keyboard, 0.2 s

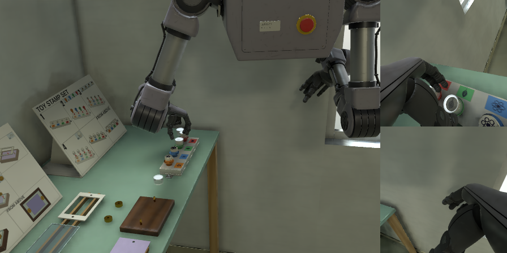R 404 527 1487, -57 82 10, 20 1 98, 96, tips 15 -12 123, 26 105 124, 5 106 125, -16 106 122, -40 102 103. L -73 674 1502, 0 100 -1, -77 0 -64, 51, tips 15 -14 124, 23 -79 126, 5 -80 125, -11 -40 66, -27 -37 60. Base. Camera 759, -2 39 92, 100 4 0

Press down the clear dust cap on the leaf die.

L> f14 x9 thumb 0 -4 0 index 0 4 0 middle 0 4 0
